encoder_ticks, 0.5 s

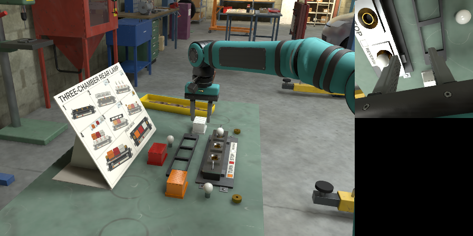R joints 66 6 92 0 82 47, 326 -602 117, -1 0 -100, 92 -39 -1, 44. Camera 604 386 546, -18 -90 -39, -98 18 3
2799,2116,3098,2043,2979,2584,44

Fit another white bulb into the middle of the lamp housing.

2724,2184,3056,2046,2951,2659,44
